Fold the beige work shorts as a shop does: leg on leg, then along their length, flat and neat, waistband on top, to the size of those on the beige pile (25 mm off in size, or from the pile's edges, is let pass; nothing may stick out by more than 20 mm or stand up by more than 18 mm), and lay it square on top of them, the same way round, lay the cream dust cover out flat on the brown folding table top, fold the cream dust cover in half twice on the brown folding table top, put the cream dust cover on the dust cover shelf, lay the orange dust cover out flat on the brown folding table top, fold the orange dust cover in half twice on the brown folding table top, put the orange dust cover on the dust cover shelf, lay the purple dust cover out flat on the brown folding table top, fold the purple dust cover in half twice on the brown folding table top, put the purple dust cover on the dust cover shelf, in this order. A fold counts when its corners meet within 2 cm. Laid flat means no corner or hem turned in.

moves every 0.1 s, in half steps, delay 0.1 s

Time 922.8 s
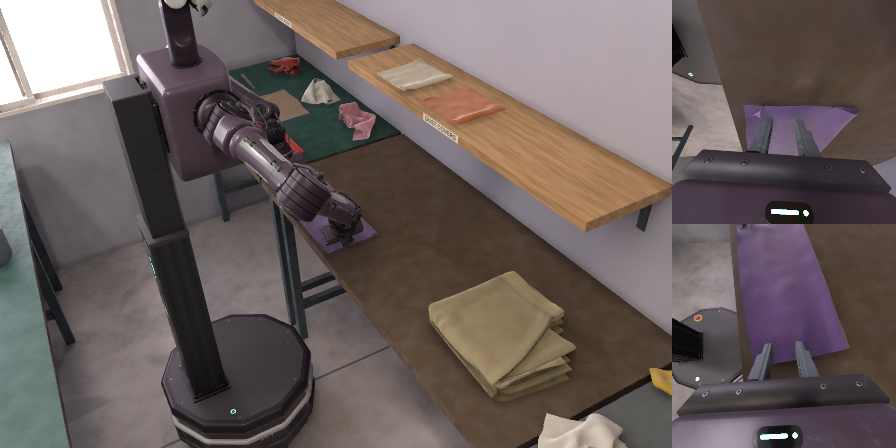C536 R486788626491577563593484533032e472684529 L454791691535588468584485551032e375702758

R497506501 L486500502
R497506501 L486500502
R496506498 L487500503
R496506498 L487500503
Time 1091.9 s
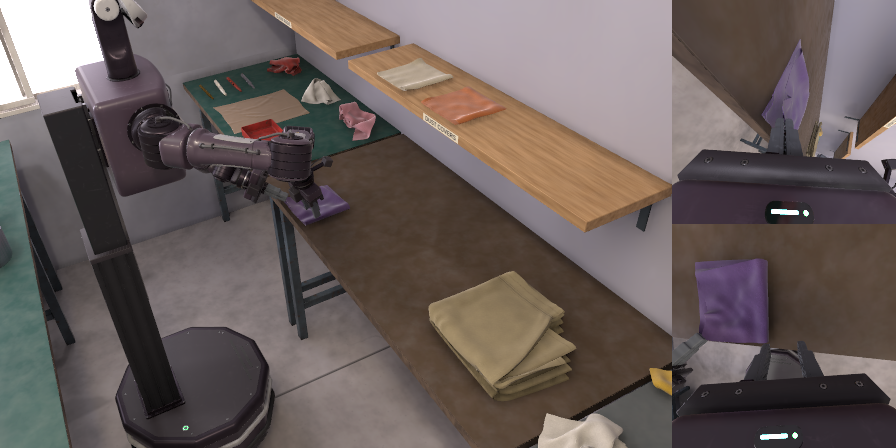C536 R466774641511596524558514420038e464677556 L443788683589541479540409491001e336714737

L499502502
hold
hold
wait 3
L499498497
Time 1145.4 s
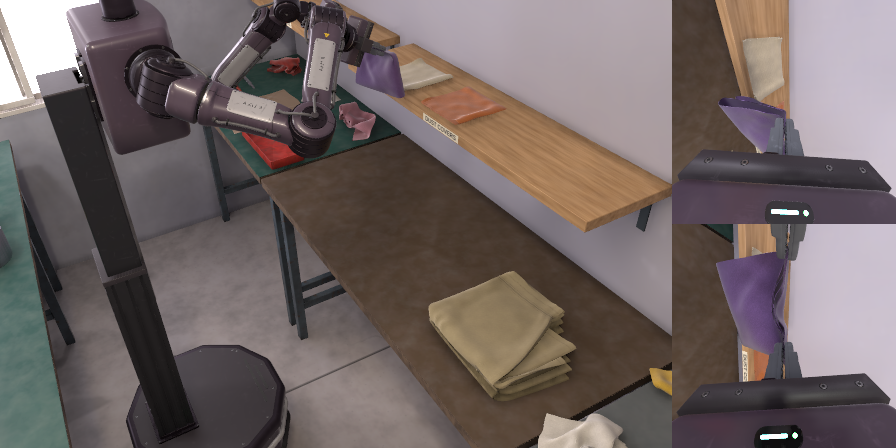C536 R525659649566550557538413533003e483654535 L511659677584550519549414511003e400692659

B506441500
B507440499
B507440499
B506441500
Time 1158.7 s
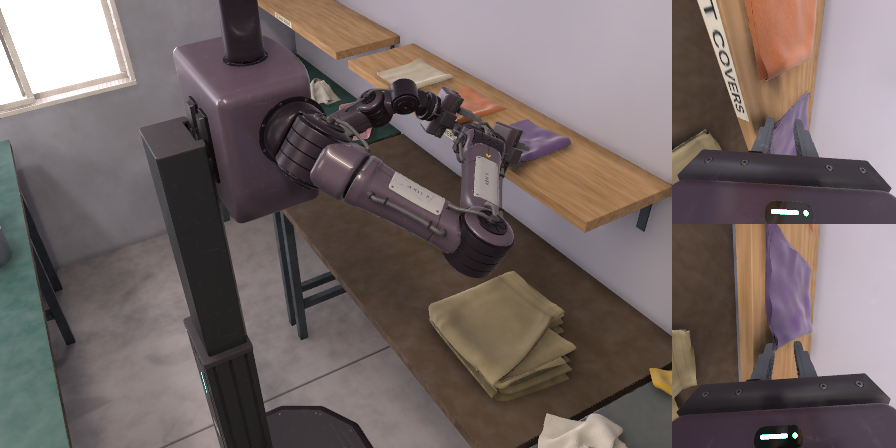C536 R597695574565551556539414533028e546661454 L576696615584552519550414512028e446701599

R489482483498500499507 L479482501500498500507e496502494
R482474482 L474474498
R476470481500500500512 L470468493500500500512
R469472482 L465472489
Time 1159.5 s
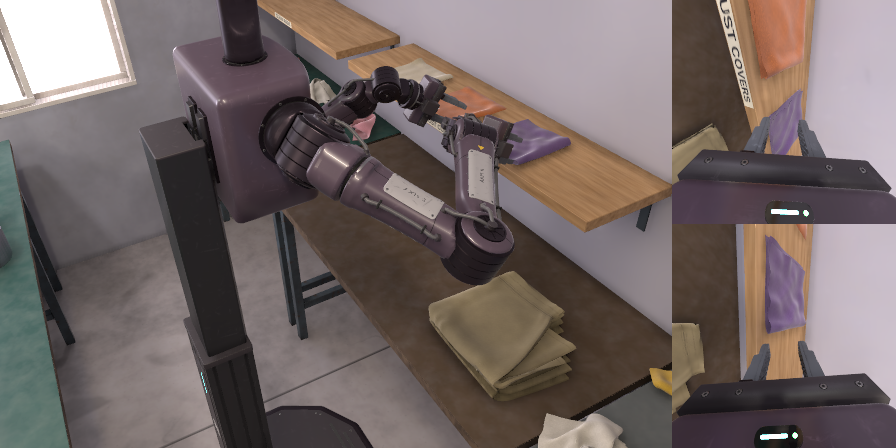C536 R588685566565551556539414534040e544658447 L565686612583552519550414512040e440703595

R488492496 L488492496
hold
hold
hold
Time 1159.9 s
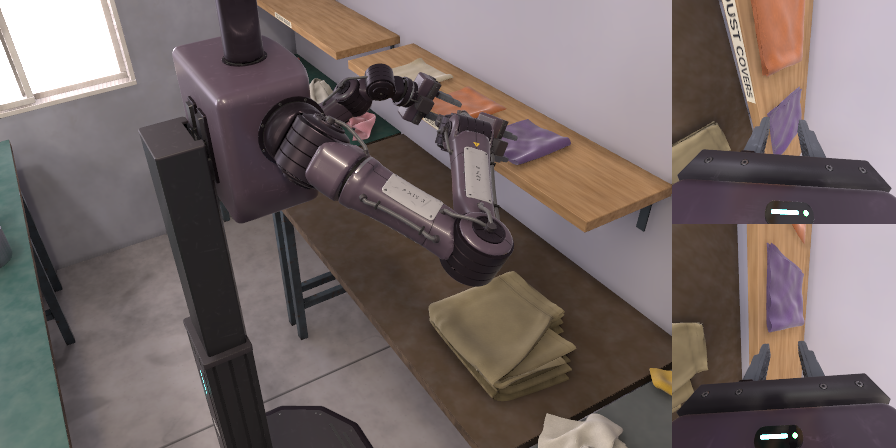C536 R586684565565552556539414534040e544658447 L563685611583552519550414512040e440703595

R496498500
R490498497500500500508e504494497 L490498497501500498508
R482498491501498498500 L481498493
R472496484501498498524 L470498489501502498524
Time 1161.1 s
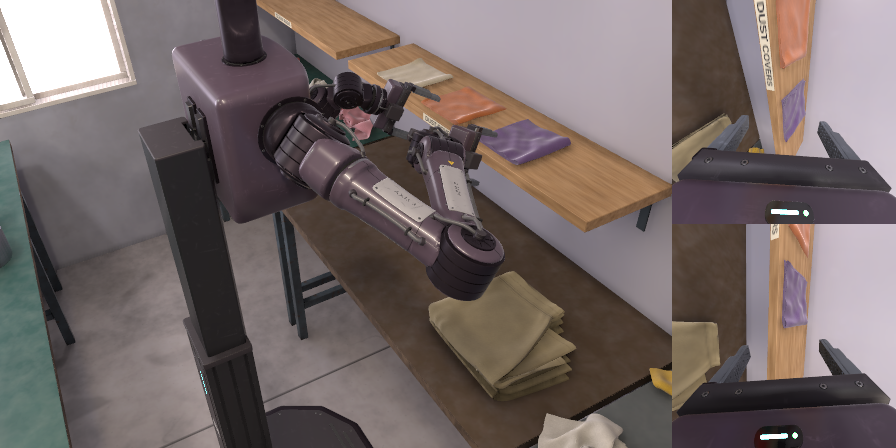C536 R569683554565547560535412532100e537652432 L544684604587547517546412510100e417703593

Le497498501
L497498501
hold
hold
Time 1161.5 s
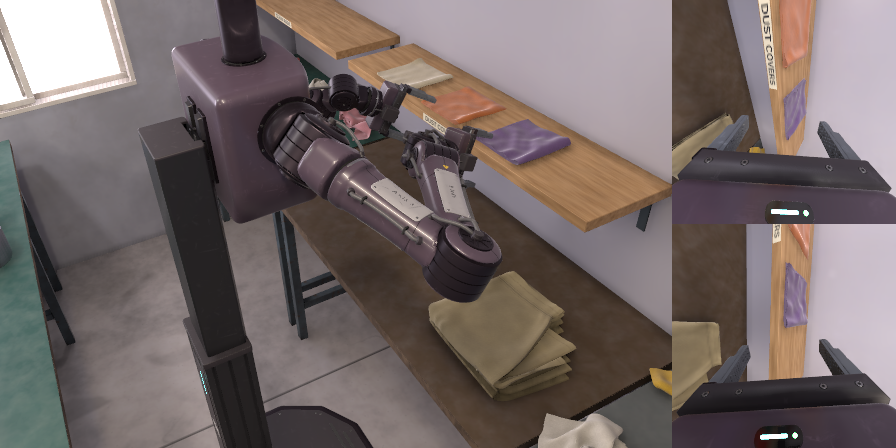C536 R568684553565547560534412532100e536651431 L543684604587547517546412509100e416702593

hold
hold
L497500501
L497502501
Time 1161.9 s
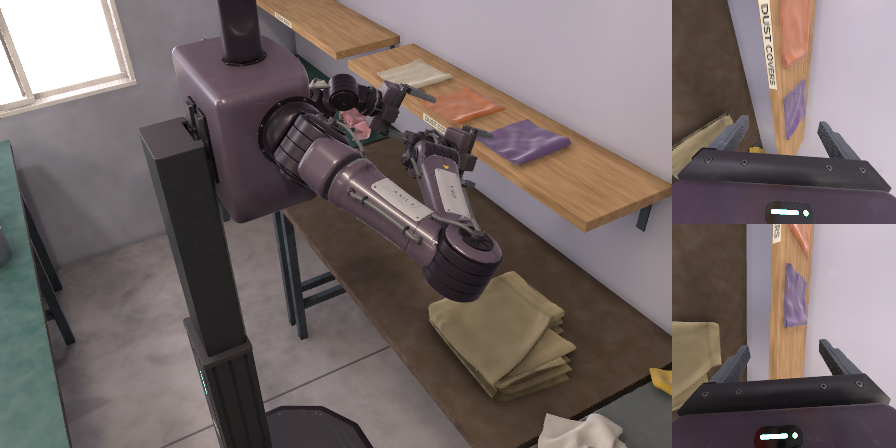C536 R568684553565547560534412532100e536651431 L543684604587547517546412509100e416702593

hold
R497498501
hold
hold
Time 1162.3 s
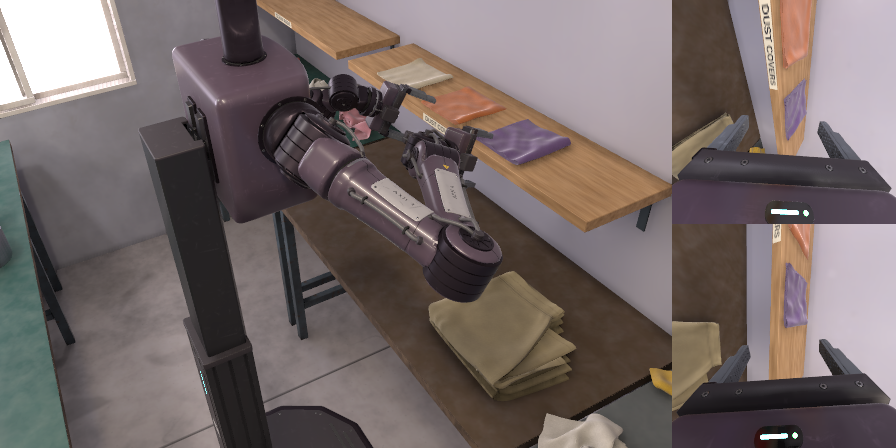C536 R568684554565547560534412532100e536651431 L543684604587547517546412509100e416702593

hold
hold
hold
hold
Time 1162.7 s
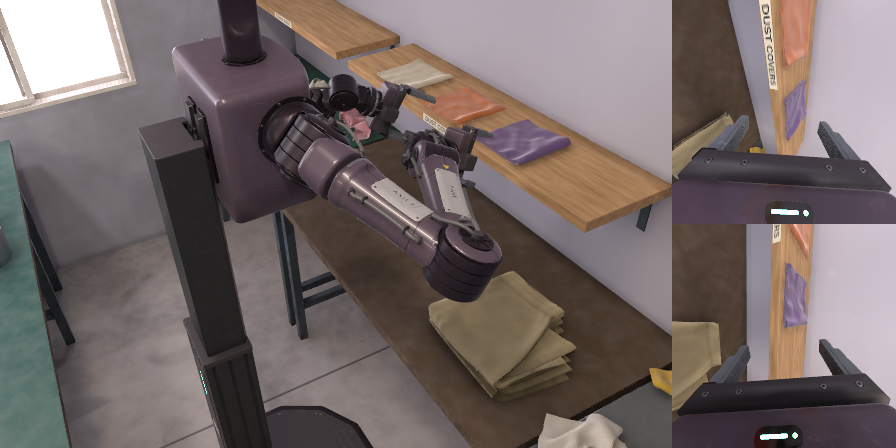C536 R568684554565547560534412532100e536651431 L543684604587547517546412509100e416702593

hold
hold
hold
hold
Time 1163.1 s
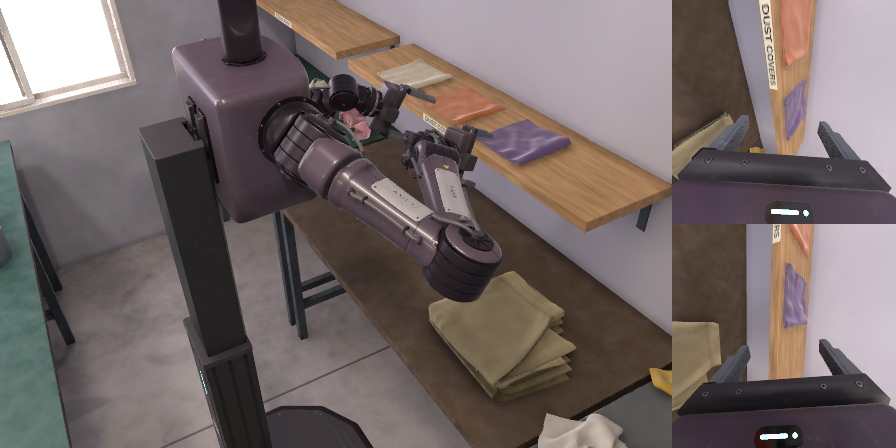C536 R568684554565547560534412532100e536651431 L543684604587547517546412509100e416702593

done
